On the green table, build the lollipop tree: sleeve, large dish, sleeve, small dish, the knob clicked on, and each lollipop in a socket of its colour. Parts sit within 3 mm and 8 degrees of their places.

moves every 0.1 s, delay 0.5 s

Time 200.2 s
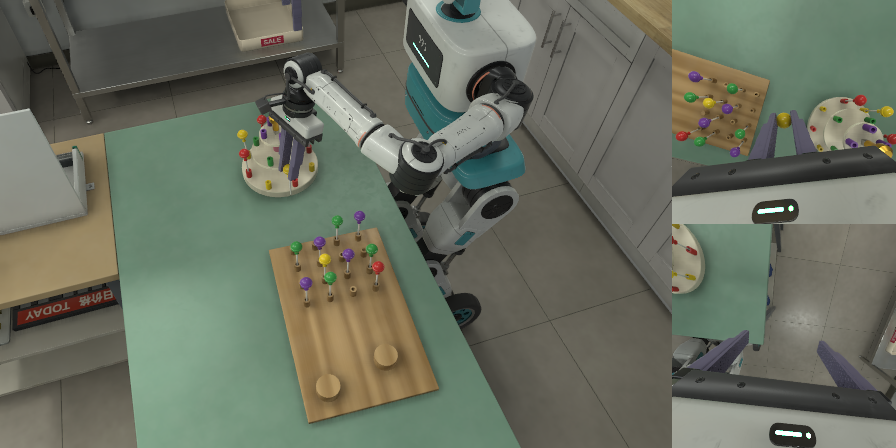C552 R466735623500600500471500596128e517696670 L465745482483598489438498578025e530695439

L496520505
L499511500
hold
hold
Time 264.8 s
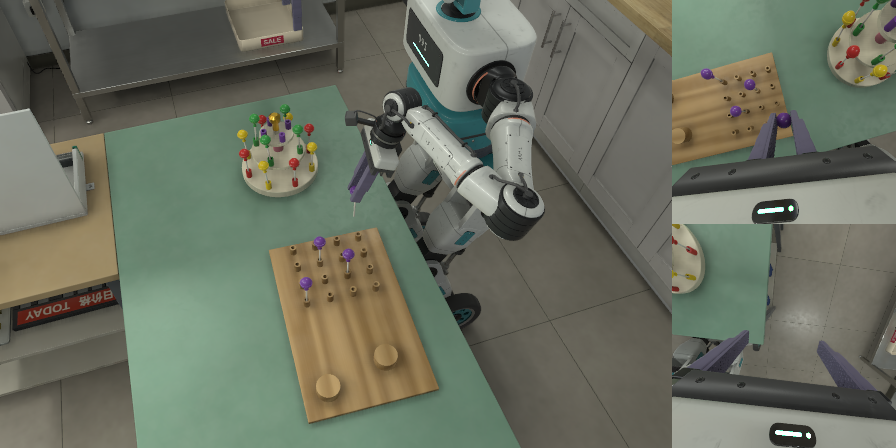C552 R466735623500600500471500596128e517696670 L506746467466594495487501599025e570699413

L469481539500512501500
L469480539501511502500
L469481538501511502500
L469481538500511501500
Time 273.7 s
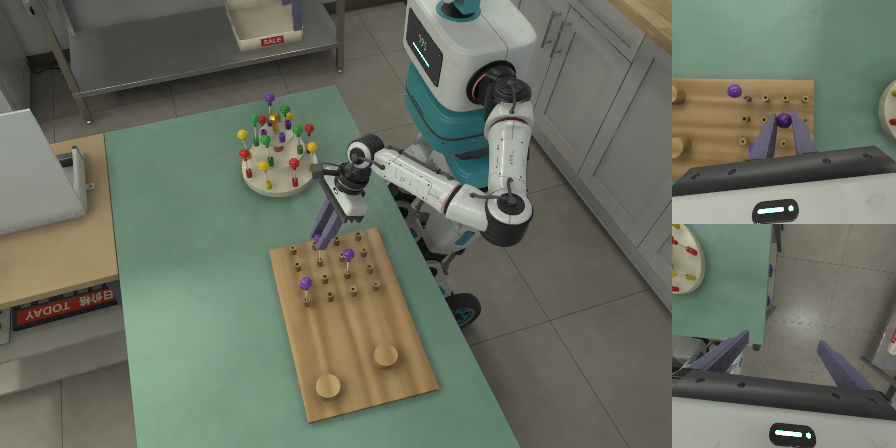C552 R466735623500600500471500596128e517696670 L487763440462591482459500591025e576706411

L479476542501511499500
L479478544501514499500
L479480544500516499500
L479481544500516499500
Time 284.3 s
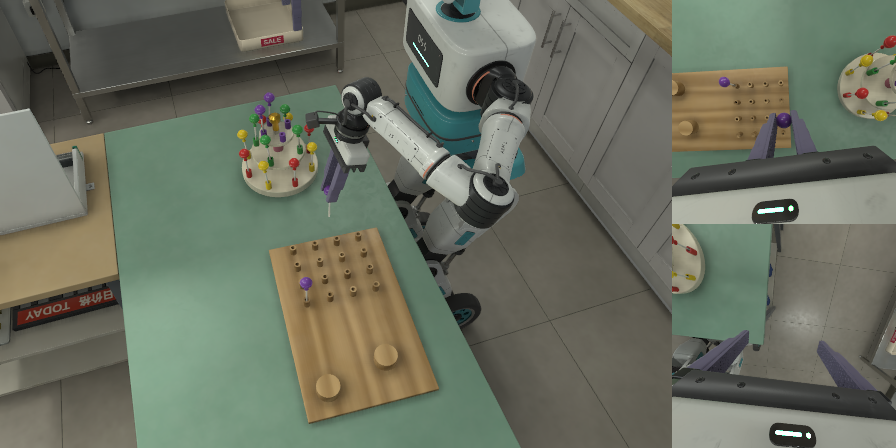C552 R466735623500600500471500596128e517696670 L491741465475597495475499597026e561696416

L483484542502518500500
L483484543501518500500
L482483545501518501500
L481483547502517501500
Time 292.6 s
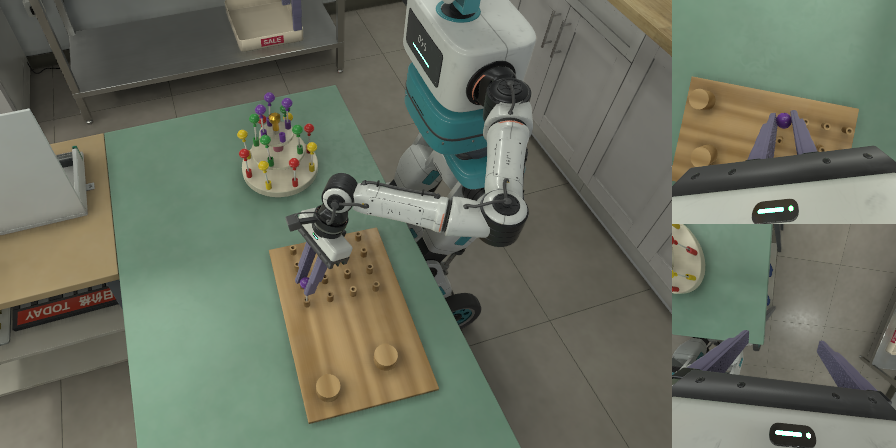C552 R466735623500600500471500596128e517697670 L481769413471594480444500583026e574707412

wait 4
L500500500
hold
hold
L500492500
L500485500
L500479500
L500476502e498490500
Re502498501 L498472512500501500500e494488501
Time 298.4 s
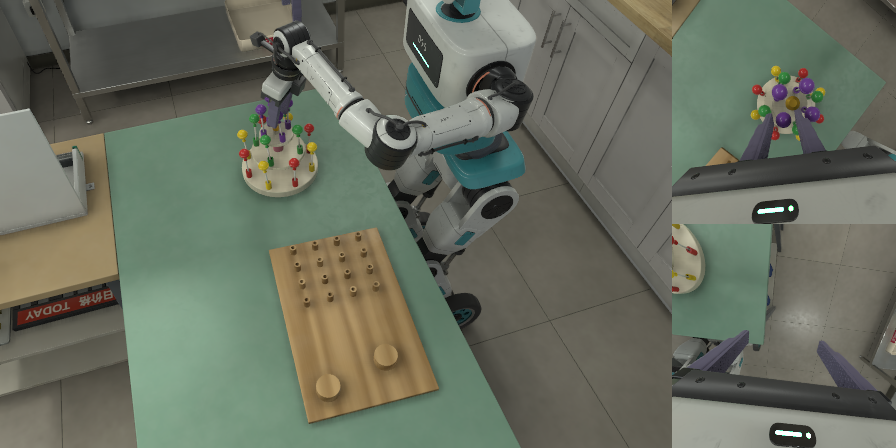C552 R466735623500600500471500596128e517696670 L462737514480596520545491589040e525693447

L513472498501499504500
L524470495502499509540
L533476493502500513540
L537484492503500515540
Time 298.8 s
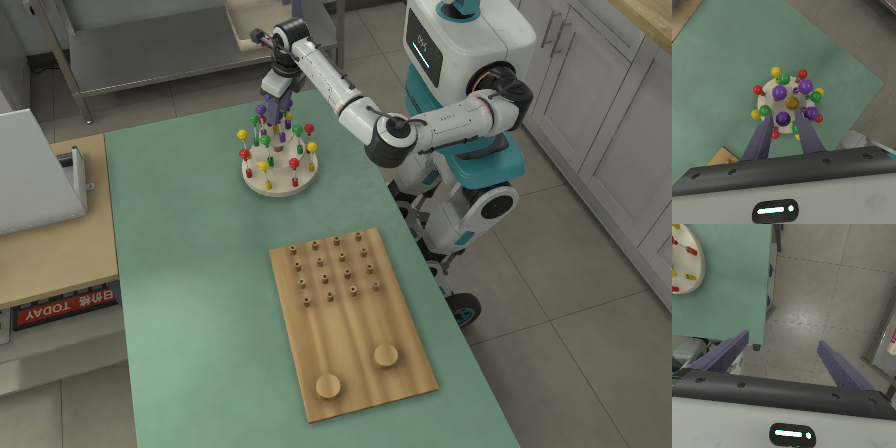C552 R466735623500600500471500596128e517696670 L462731514480596520545491589040e524691448

L538495492503499514540
L536504493502499511540
L524511496501500506540
L511514499501501502540
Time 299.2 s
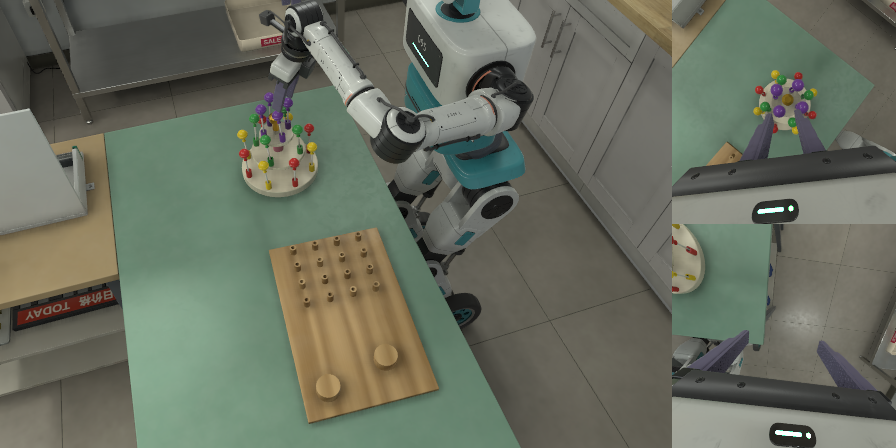C552 R466735623500600500471500596128e517696670 L472719512467592522545495589040e532686439

L503510500500500499524
L501504500500500499500
L500500500
hold
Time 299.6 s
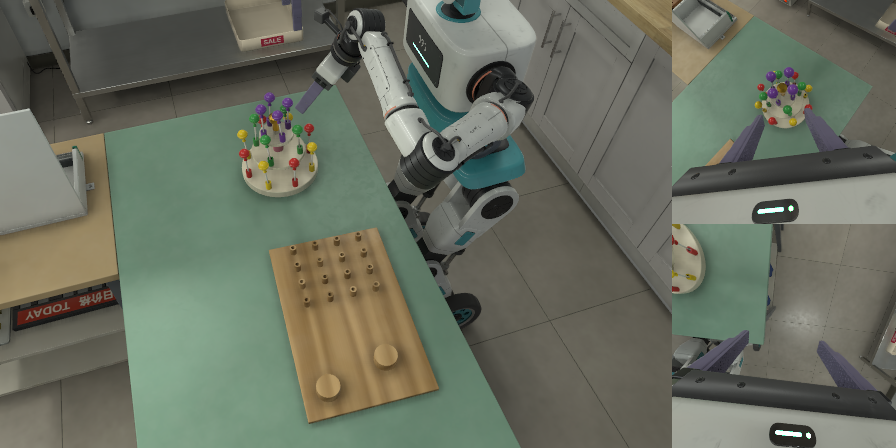C552 R466735623500600500471500596128e517696670 L486720509451584524545500589104e544689427

hold
hold
hold
hold
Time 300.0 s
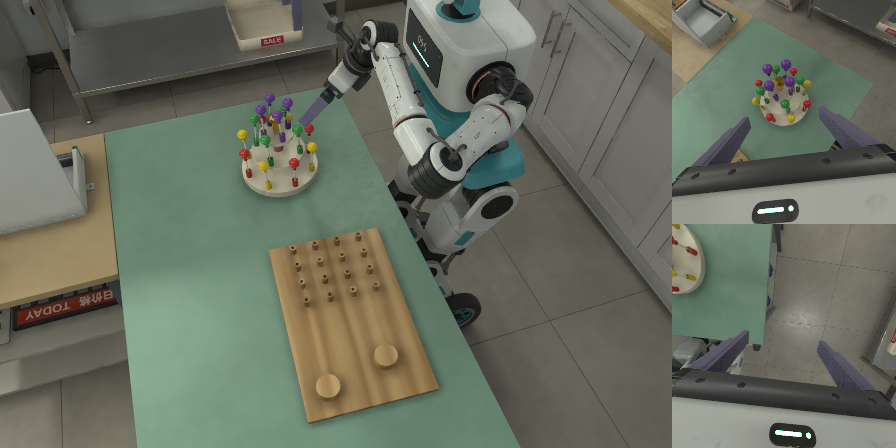C552 R466735623500600500471500596128e517696670 L487722509452584525545500589128e544691426

hold
hold
hold
hold
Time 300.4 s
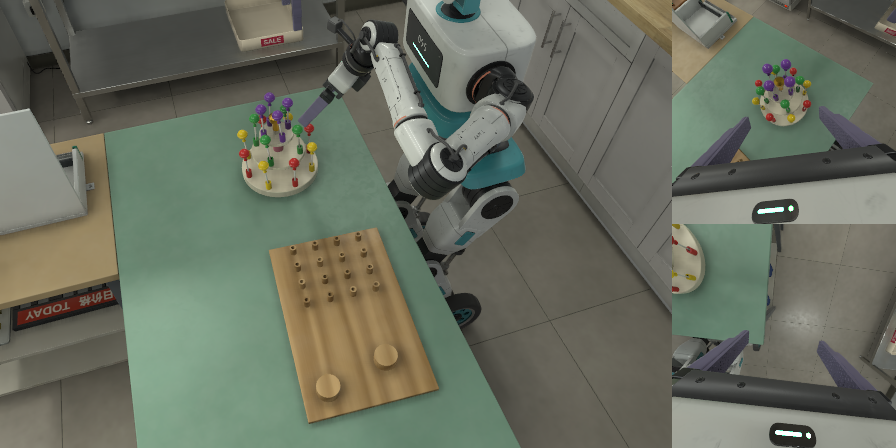C552 R466735623500600500471500596128e517696670 L487722509452584525545500589128e544691426

hold
hold
hold
hold
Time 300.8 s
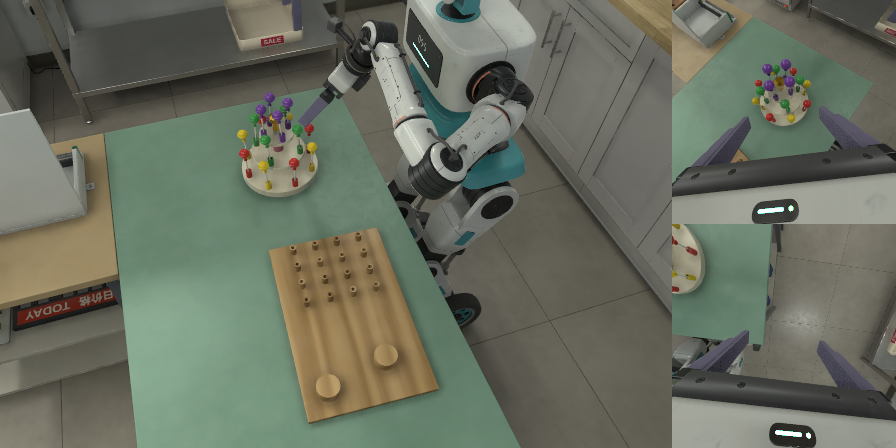C552 R466735623500600500471500596128e517696670 L487722509452584525545500589128e544691426

hold
hold
hold
hold
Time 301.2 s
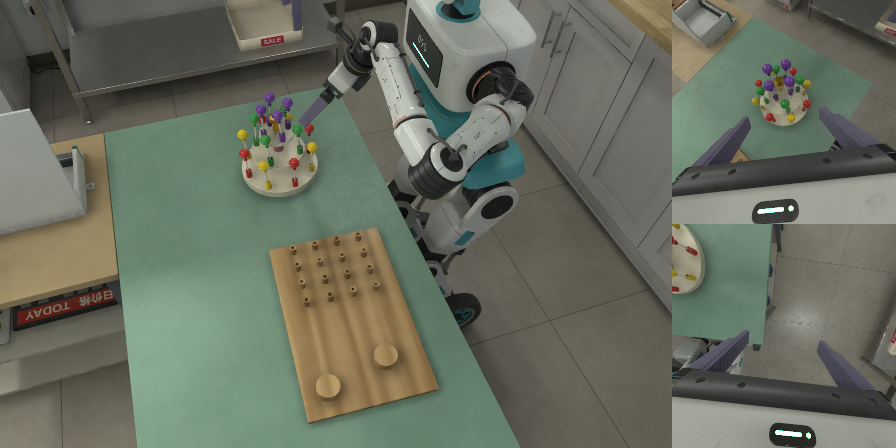C552 R466735623500600500471500596128e517696670 L487722509452584525545500589128e544691426

done
